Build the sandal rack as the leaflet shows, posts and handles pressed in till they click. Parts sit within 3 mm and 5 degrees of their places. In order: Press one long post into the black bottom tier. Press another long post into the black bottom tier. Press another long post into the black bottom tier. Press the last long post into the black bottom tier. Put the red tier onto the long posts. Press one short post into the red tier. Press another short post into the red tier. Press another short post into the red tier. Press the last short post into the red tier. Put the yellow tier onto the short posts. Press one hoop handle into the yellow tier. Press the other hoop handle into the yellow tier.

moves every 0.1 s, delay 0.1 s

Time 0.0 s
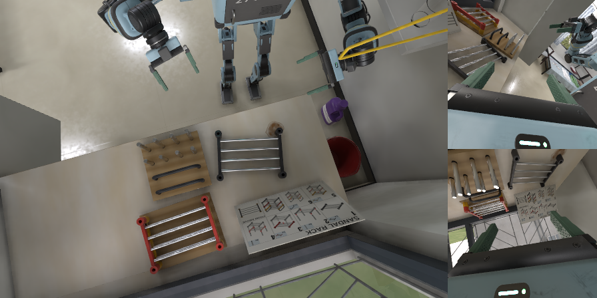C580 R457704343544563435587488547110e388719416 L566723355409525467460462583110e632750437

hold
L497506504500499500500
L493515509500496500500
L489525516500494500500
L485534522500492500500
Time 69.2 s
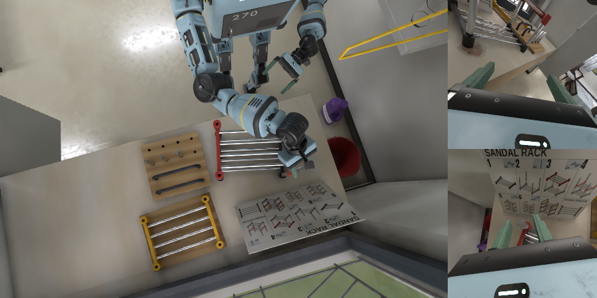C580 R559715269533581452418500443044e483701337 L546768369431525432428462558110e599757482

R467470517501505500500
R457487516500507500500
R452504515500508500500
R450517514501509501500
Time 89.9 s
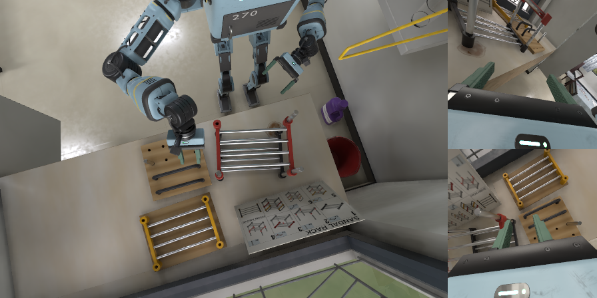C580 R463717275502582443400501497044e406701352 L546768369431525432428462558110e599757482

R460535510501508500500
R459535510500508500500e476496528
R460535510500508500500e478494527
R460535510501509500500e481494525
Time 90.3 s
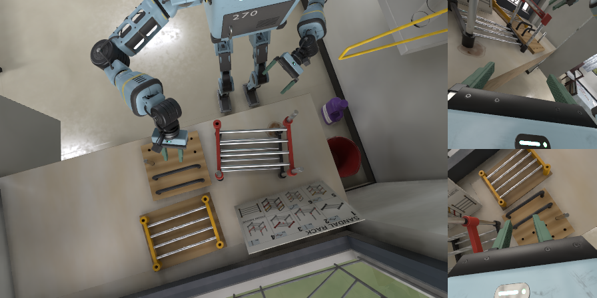C580 R445732279495583444400501510044e395701364 L546768369431525432428462558110e599757482

R460535510501509500500
R459534510501508500500
R460534510501508500500
R464531509500507500500
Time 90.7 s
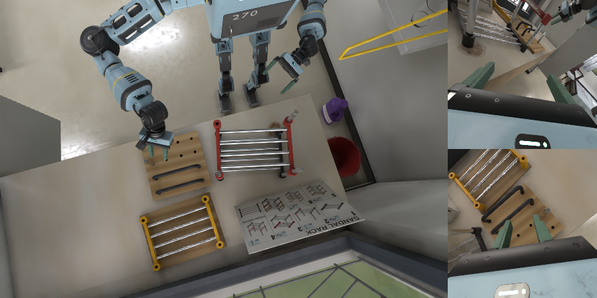C580 R427747283488583446403501523044e387699374 L546768369431525432428462558110e599757482

R472524507500506500500
R480517505500504501500
R490509503500502500500
hold
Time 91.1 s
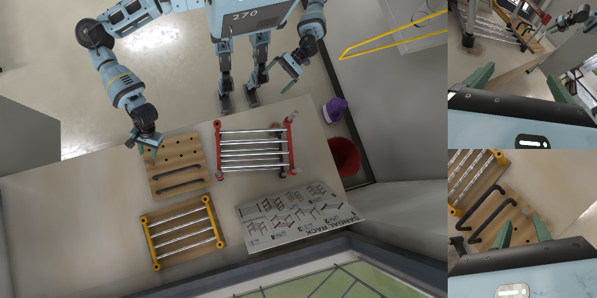C580 R414758286483583447405500531044e384697379 L546768369431525432428462558110e599757482

hold
hold
hold
R498510493
R495521486500500501500
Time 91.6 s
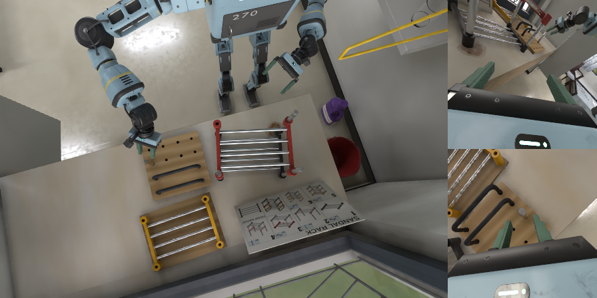C580 R414759287483583447405501532044e384696380 L546768369431525432428462558110e599757482

R494527483
R494526483
R495524486
R496520489500500500500
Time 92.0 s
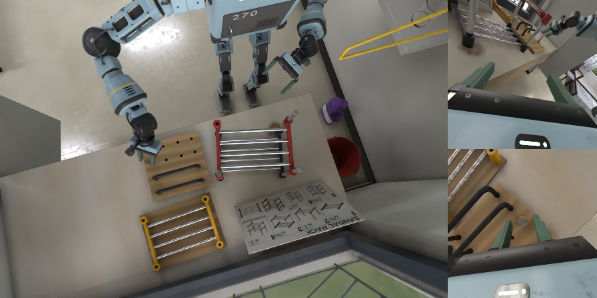C580 R411770279482583447405500532044e389705374 L546768369432525432428462558110e599757482

R497512493
hold
hold
R500499501500500500460
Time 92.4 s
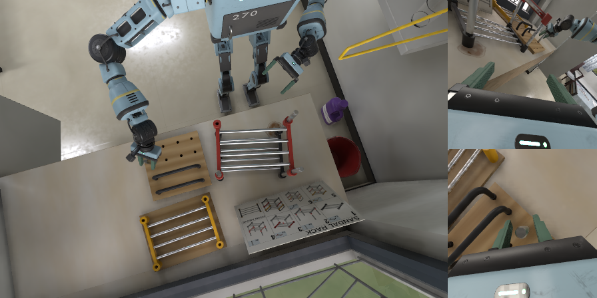C580 R410775276482583447405500532044e390707373 L546768369431525432428462558110e599757482

R500500501500500500460
R500500500500500500460
hold
hold
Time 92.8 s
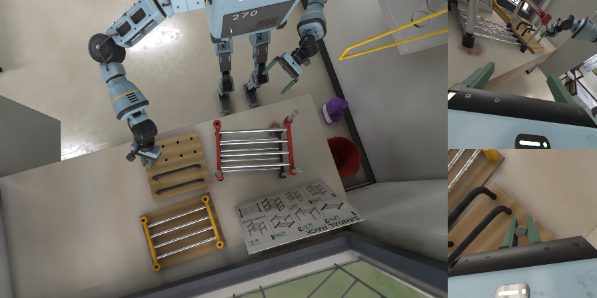C580 R410774277482583447405500532017e390707373 L546768369431525432428462558110e599757482

hold
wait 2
R500489500
R502477501
R508466504500498500500
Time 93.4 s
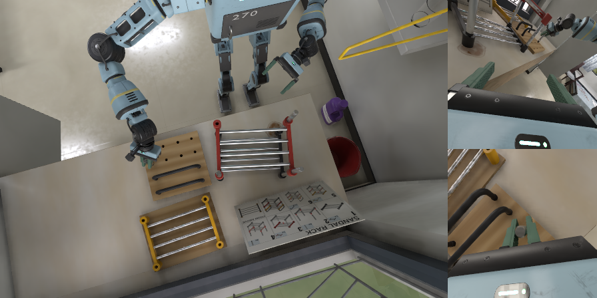C580 R410769277482583447405500532017e389705374 L546768369431525432428462558110e599757482

R517462509500496500500
R528464514500493500500
R537471519501491500500
R540474520501490500500
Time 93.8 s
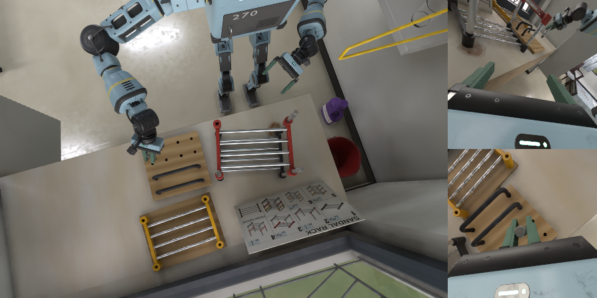C580 R420756282487583446403500524017e387700376 L546768369431525432428462558110e599757482

R540474520500490500500
R541475521500490500500e499492499
R541475521500490500500
R540475521500490500500
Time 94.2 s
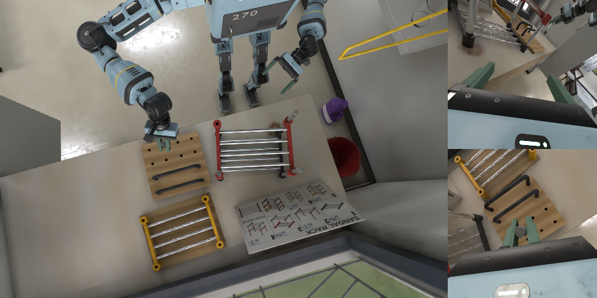C580 R437744291494583445400500509017e386697376 L546768369432525432428462558110e599757482

R541475521501489499500
R541474521501490499500
R540475521500490500500
R540475521500490500500
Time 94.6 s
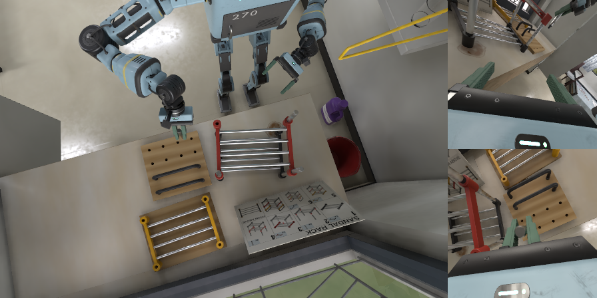C580 R455733301504583445400500494017e388697372 L546768369431525432428462558110e599757482

R540475521500490500500
R539476520500490500500
R536478518500491500500
R528482514500493500500e517499479
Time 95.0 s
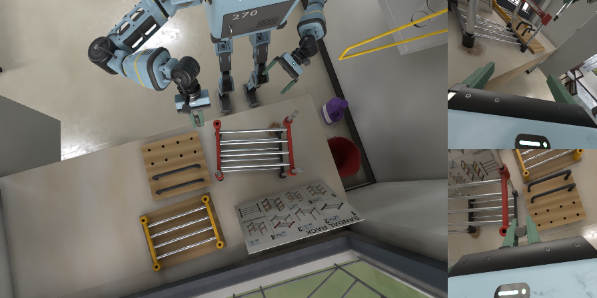C580 R472722310512583446402500479017e395700364 L546768369431525432428462558110e599757482

R520488510500495500500
R510494506
R503498502500499500500
hold
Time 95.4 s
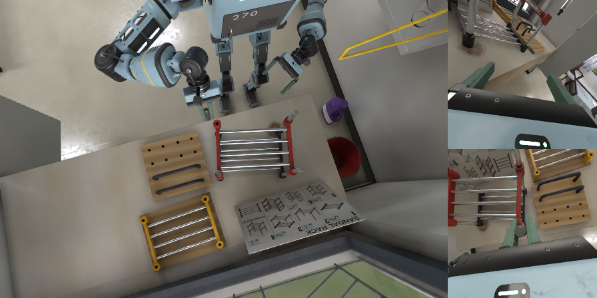C580 R479718314515583447404500473017e401700357 L546768369431525432428462558110e599757482

hold
hold
R508502497
R516505494501500500500
R518507493
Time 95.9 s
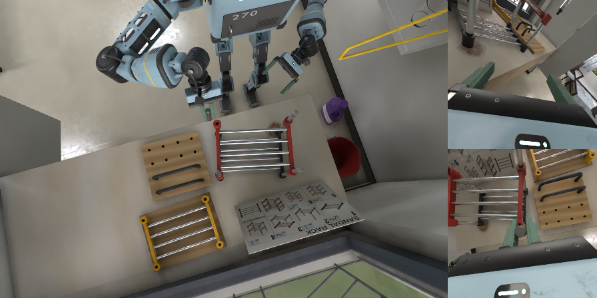C580 R482719314515583447404500473017e402701356 L546768370432525432428462558110e599757482

R516508494
R510508497
R504509500
R500510500
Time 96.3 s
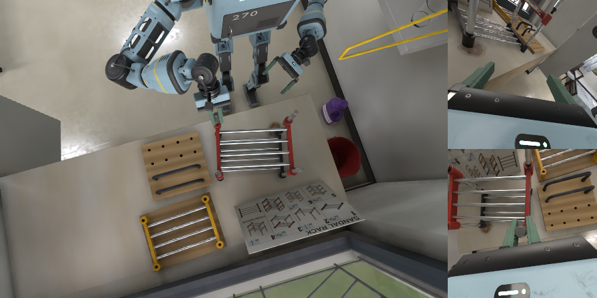C580 R488723312515584447404500473017e408704351 L546768369431525432428462558110e599757482

R499511500
R500512500
R500514501
R500514501
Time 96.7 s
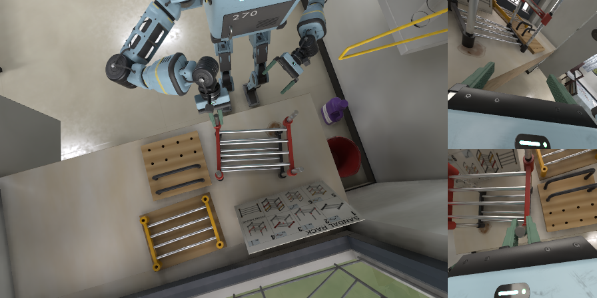C580 R488726312515583447404500473017e407706353 L546768370431525432428462558110e599757482

R500518500501500500500
R500519500
hold
R500519500
